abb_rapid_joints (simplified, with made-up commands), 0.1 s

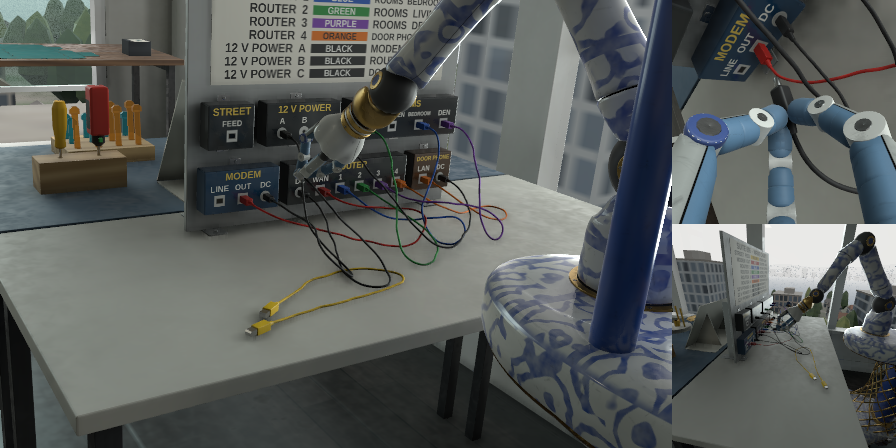R joints -16 29 13 117 36 -15 145, 594 252 965, 68 27 -68, -64 -25 -73, 4, tips 0 -6 144, 11 5 146, -11 3 146. Torso joints 540. Base. Camera -618 801 1315, 84 -43 -32, -43 -90 7
MoveAbsJ [-15.8,28.7,13.2,116.6,35.9,-14.7,144.7], v10, fine, tool0;
g_MoveTo 3.9;
Set_thumb [0.0,-6.1,144.4];
Set_index [11.2,5.4,146.4];
Set_middle [-11.0,2.8,146.2];
Set_torso [539.5];
Set_base [0.0,0.0,0.0];

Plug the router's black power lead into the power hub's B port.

MoveAbsJ [-24.8,31.9,8.4,114.8,40.1,-16.5,145.2], v400, fine, tool0;
g_MoveTo 0.0;
Set_thumb [0.0,-5.4,143.5];
Set_index [4.3,2.6,142.6];
Set_middle [-3.8,2.2,142.4];
Set_torso [540.4];
